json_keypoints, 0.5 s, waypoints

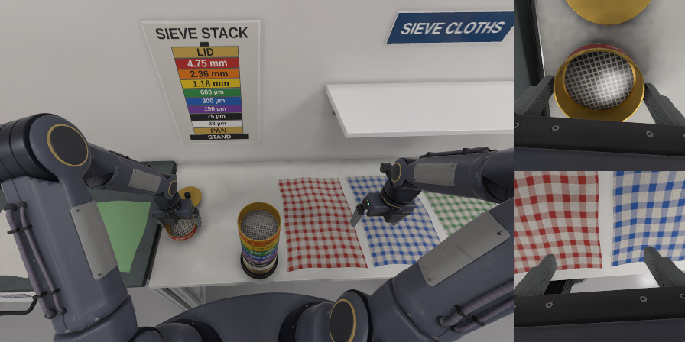R 329 -390 133, 0 0 -100, -8 -100 0, 110. L 441 206 31, 0 0 -100, -9 -100 0, 110. Base. Head -6 50. Camera 49 -9 751, 64 -7 -77, -11 -99 0
{"right": {"points": [329.1, -390.2, 252.7, 334.8, -325.4, 132.7, 323.9, -455.0, 132.6]}, "left": {"points": [440.9, 206.5, 150.8, 435.7, 141.7, 30.8, 447.0, 271.2, 30.8]}, "base": [0.0, 0.0, 0.000], "head": [-0.113, 0.873]}

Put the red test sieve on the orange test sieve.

{"right": {"points": [328.8, -390.4, 252.7, 334.5, -325.5, 132.7, 323.7, -455.1, 132.6]}, "left": {"points": [440.9, 207.3, 147.7, 436.4, 149.5, 27.7, 446.4, 265.1, 27.8]}}
